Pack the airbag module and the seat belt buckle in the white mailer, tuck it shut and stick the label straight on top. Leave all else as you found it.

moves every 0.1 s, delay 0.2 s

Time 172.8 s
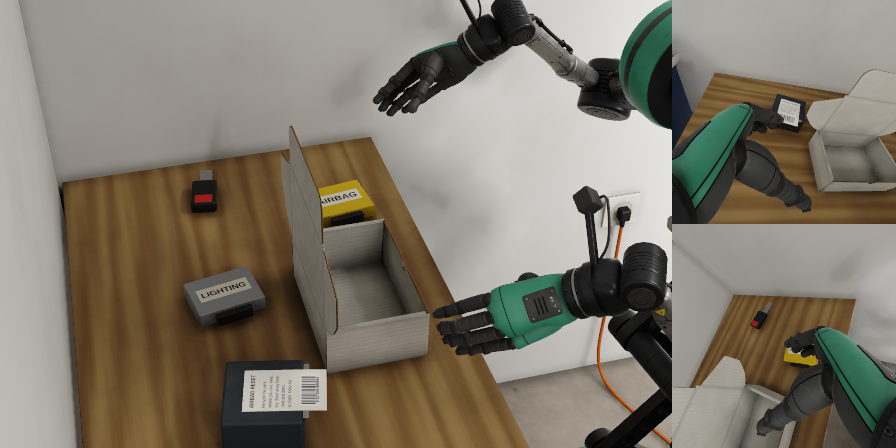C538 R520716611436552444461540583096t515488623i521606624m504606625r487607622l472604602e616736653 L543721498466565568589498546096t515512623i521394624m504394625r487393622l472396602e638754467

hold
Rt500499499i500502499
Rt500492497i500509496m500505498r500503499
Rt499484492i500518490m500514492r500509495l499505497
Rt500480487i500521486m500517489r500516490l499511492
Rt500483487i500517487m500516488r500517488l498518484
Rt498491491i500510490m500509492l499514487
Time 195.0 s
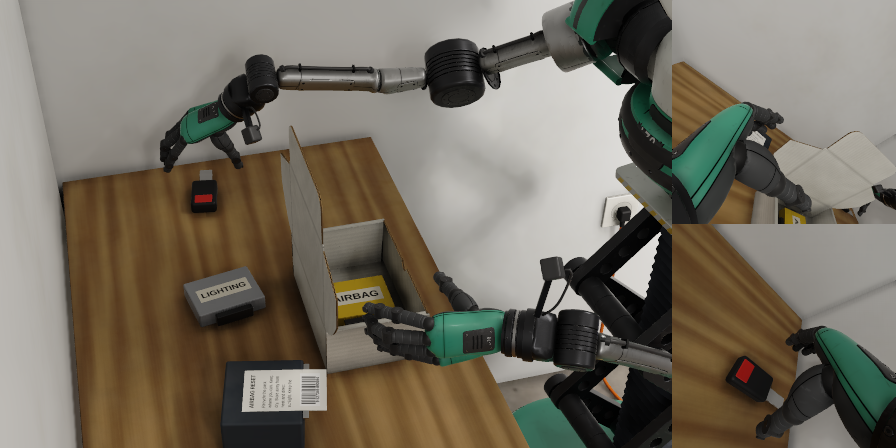C538 R436761635493597525400495492096t515485622i521609622m504609624r488610620l471608600e547722643 L520724504440513579580504560096t515512623i521394624m504394625r487393622l472396602e640759506

R499501500t500503501i500496502m500496501r500498501l501495503
R499505499t500508503i500491503m500491501r500492502l501491505
R499511499t500512503i500487503m500487501r500489502l501489506
R499518499i500489501m500489500r500489501l500493504
R499522498t500507500i500491500m500488500r500488500
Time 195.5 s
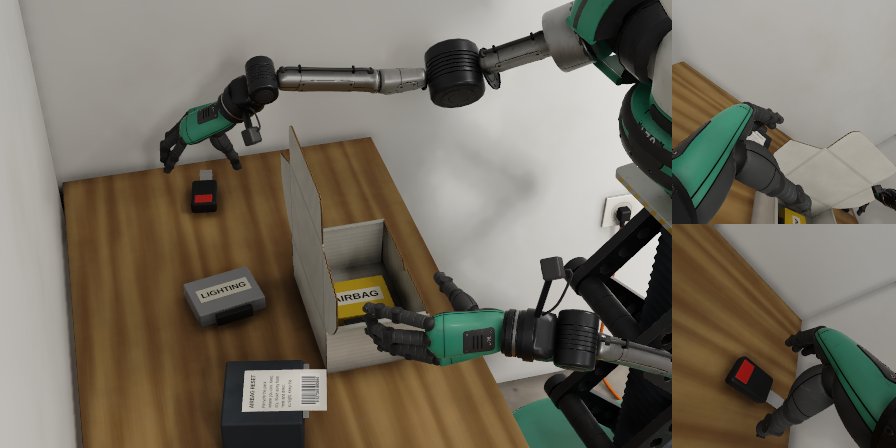C538 R436762635493596525400495492096t515488623i521606624m504606625r488607621l472603603e547722642 L520724504440513579580504560096t515512623i521394624m504394625r487393622l472396602e640759506

R499521499t500508500i500496500m500495500r500491500l500498501
R500519500t500503499i500495500m500495500r500496500l500496502
R500515500t500504500r500498500
R501512500t500502500i500498500l500496502
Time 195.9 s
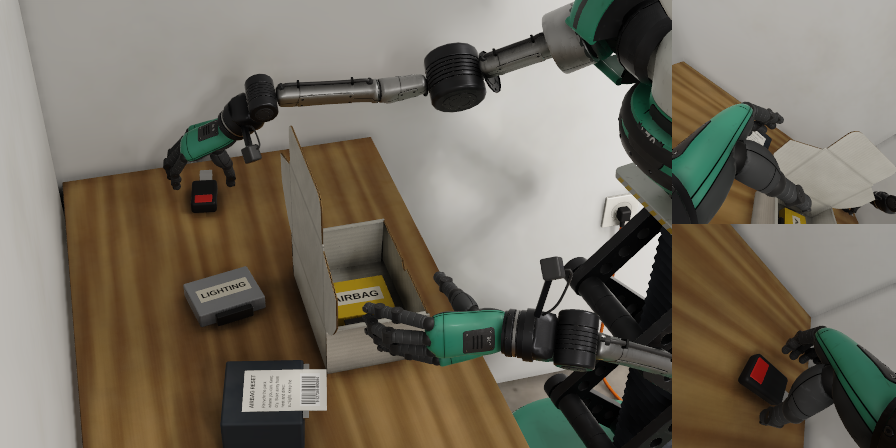C538 R435771635493597525400495492078t515499625i521593625m504591625r488592622l472596606e546723640 L520724504440513579580504560096t515512623i521394624m504394625r487393622l472396602e640759506

R500506500t500513500i500494500m500496500
Rt500503500i500498500m500499500r500499500
Rt500499500i501500500
Ri500503500m500502500
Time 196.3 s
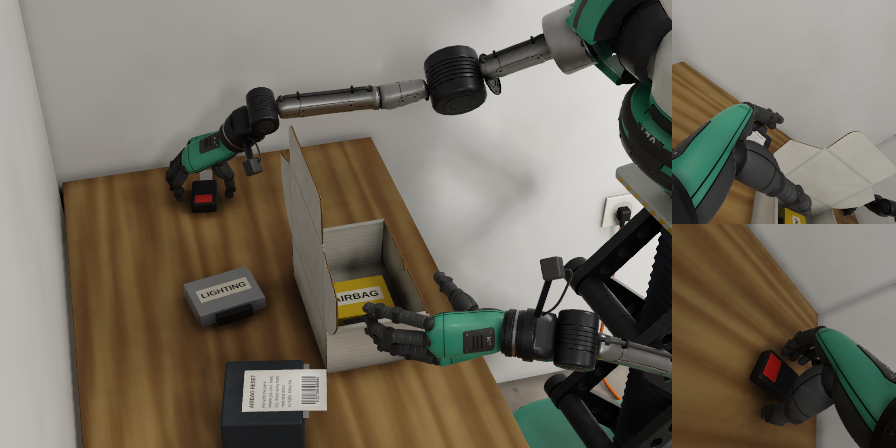C538 R435776635493596525400495492069t515505625i521589625m504589625r488591622l472591609e546723639 L520724504440513579580504560096t515512623i521394624m504394625r487393622l472396602e640759506

Rt500502500i500497500m500497500r500497500l500498500
Rt500510500i500490500m500491500r500492500l500493500
Rt500511500i500488500m500488500r500488500l500490500
Rt500511500i500488500m500488500r500488500
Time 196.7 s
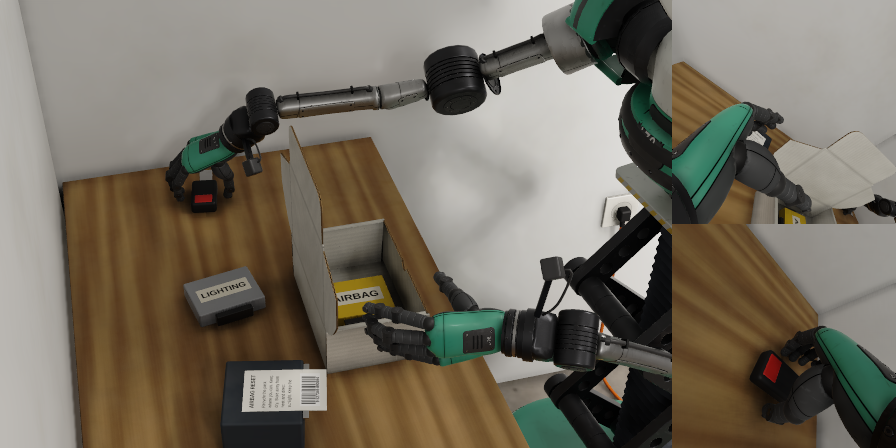C538 R435776635493596525400494492068t515505625i521588625m504589625r488590622l473589609e546723639 L520724504440513579580504560096t515512623i521394624m504394625r487393622l472396602e640759506

Rt500510500i500488500m500488500r500488500l500491499
Rt500509500i500495500m500490500r500489500l500490500
Rt500503499m500500499r500494500l500494500
Rt501517496i500493498m500499498r500498499
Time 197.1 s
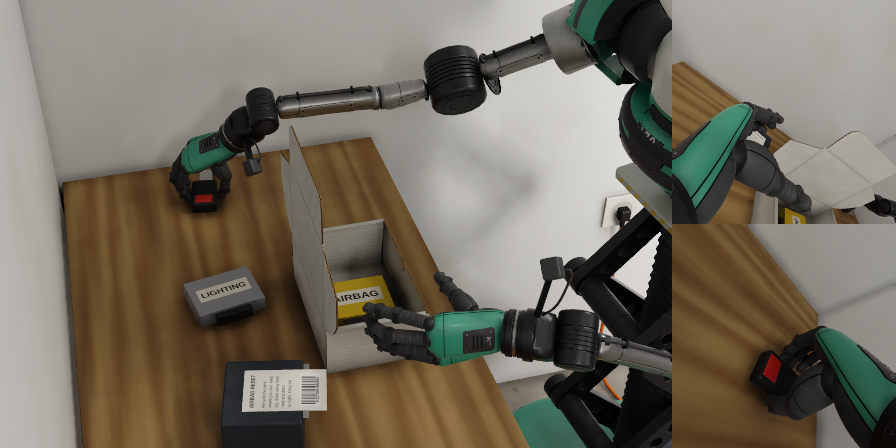C538 R435776635493596525400494492043t515517625i521575626m504575625r488576622l473578609e546723639 L520724504440513579580504560096t515512623i521394624m504394625r487393622l472396602e640759506

Rt502529492i500487497m500496498r500496499
Rt502532491i500485496m500494498r500496499
R500499500t501532491i499482496m500490498r500496499l500499500
R500494500i499481495l500497500
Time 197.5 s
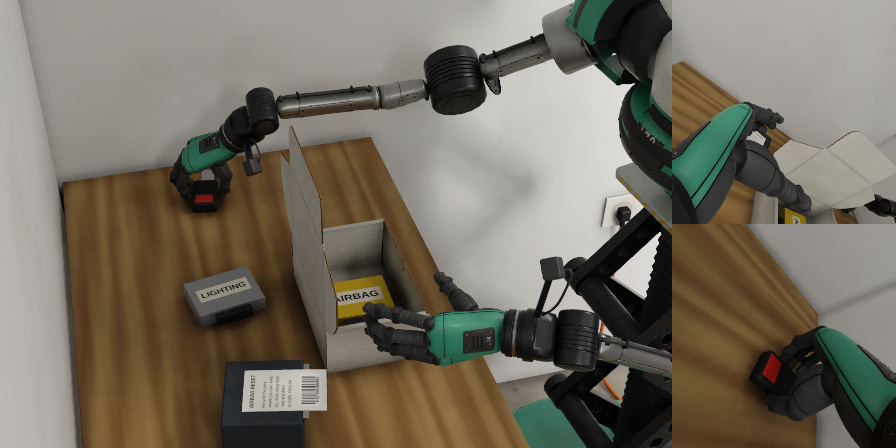C538 R435776635493596525400495492041t516518624i521574625m504574625r487573622l473572609e546723639 L520724504440513579580504560096t515512623i521394624m504394625r487393622l472396602e640759506

R501486500
R502472500
R505460499499499500500
R514453497498498500500
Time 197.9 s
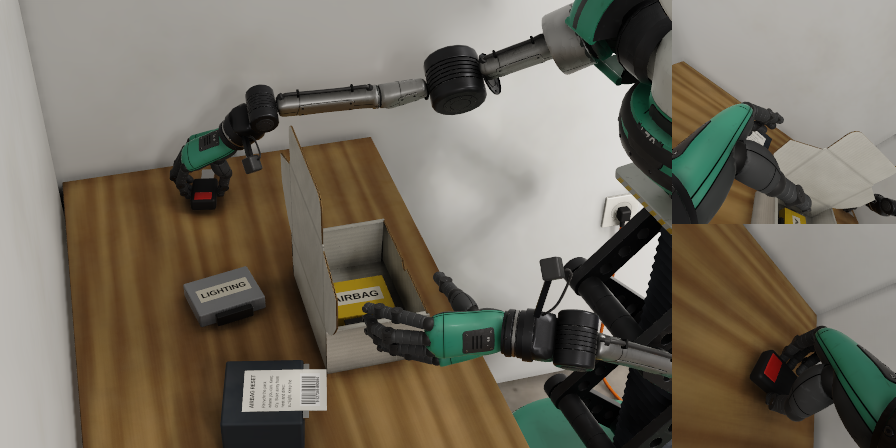C538 R435774635493596525400495492040t516519624i521574625m504574625r487572621l473570609e547723640 L519724504440513579580504560096t515512623i521394624m504394625r487393622l472396602e640759506

R523453496498497499500
R533458493498496499500
R540465491497496499500
R545473489496496499500
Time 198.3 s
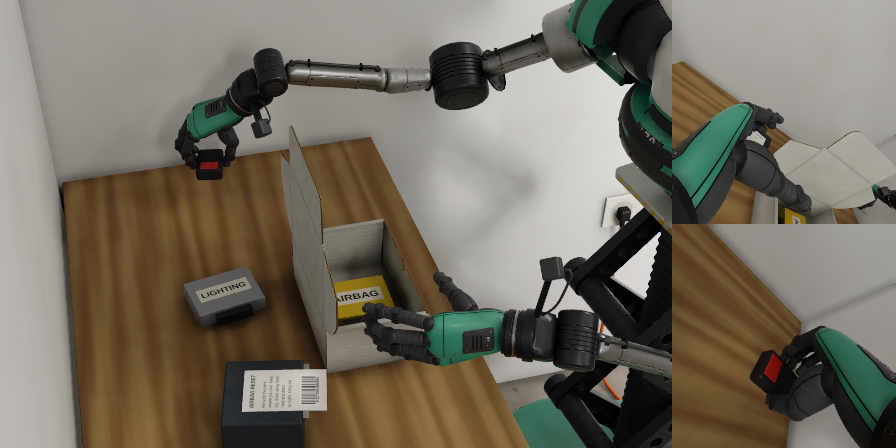C538 R441755633492597523401494489040t516518624i521574625m504574625r487572621l473569609e550725647 L519724504440513579580504560096t515512623i521394624m504394625r487393622l472396602e640759505

R548478487496496499500
R549483485497496499500
R549486484497496499500
R550489481498496498500
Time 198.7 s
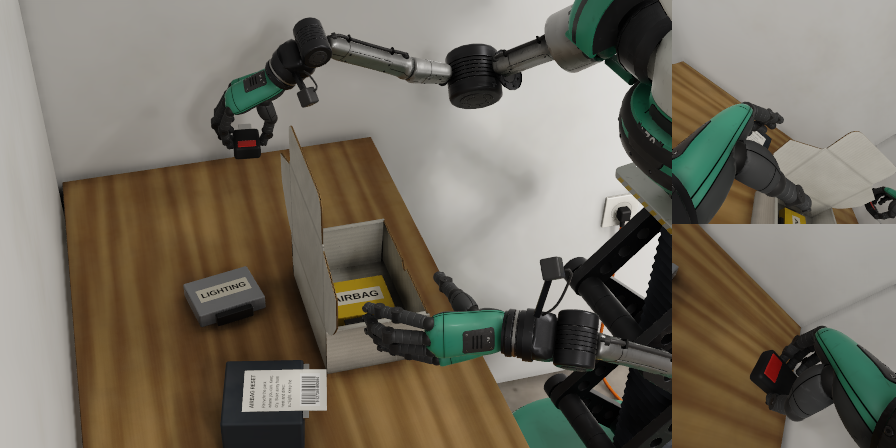C538 R459743628490598518402493483040t516518624i521574625m504574625r487572621l473569609e558732657 L520724504440513579580504560096t515512623i521394624m504394625r487393622l472396602e640759505

R549491479499496498500t500531491
R548495476499497499500
R546498472499497499500
R542501467500498499500
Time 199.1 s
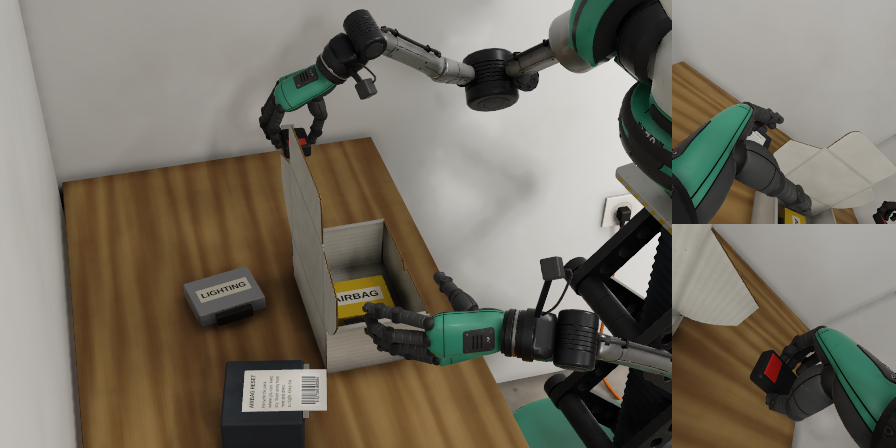C538 R480738620490598515403493478040t516518624i521574625m504574625r487572621l473569609e566737663 L520724504440513579580504560096t515512623i521394624m504394625r487393622l472396602e640759505

R537503462501498499500
R528506455502499500500
R519508451502500500500
R511511449502500500500
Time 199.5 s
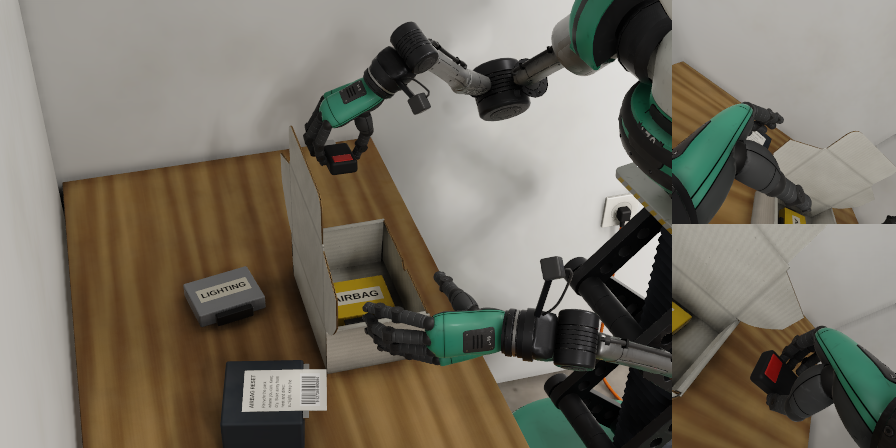C538 R498739606489598515404494474040t515518624i521574625m504574625r487572621l473569609e570742661 L520724504440513579580504560096t515512623i521394624m504394625r487393622l472396602e640759505

R505512448503500500500
R502512447503500500500
R502512448502501500500
R502511452502501500500
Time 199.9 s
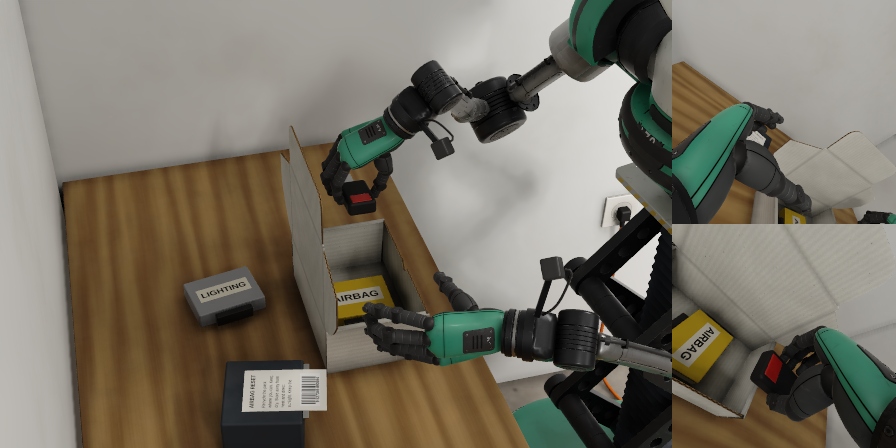C538 R504744584489598519404494474040t515518624i521574625m504574625r487572621l473569609e564744646 L520724504440513579580504560096t515512623i521394624m504394625r487393622l472396602e640759506

R502510457502500501500
R501507469501500501500
R501504482e496496487
R500501492500500500500
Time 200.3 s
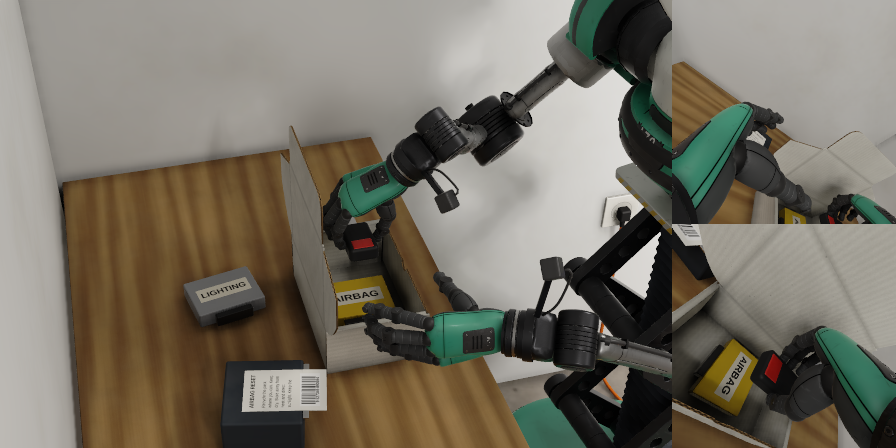C538 R504749563489597523403495475040t515519624i521574625m504574625r487572621l473569609e561743629 L520724504440513579580504560096t515512623i521394624m504394625r487393622l472396602e640759506

hold
hold
hold
hold
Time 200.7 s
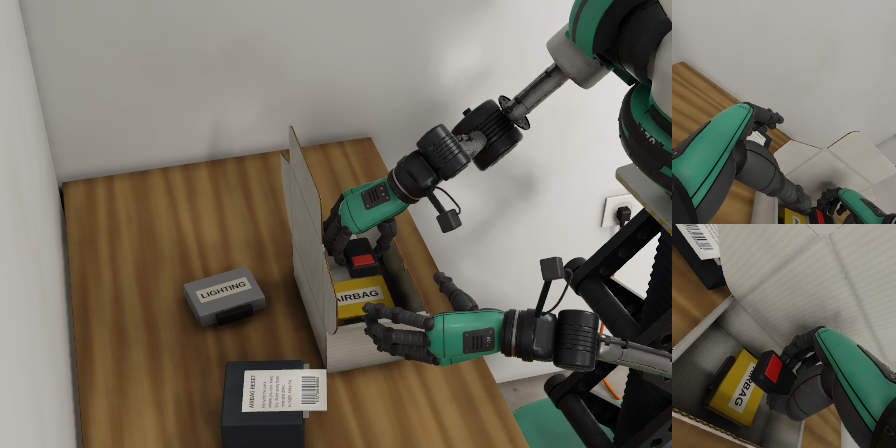C538 R504750558489596524403495475040t515518624i521574625m504574625r487572621l473569609e560742625 L519724504440513579580504560096t515512623i521394624m504394625r487393622l472396602e640759505

R501504500
R502510499
R502518499
R501523499
R500525500
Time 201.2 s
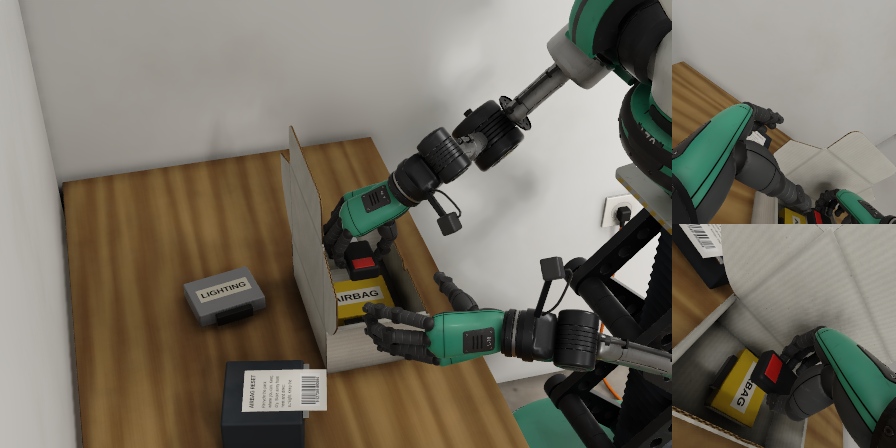C538 R504752558489596524403495475040t515519624i521574625m504574625r487572621l473569609e561743626 L520724504440513579580504560096t515512623i521394624m504394625r487393622l472396602e640759505

R501523500
R501520500
R501516500
R500512500
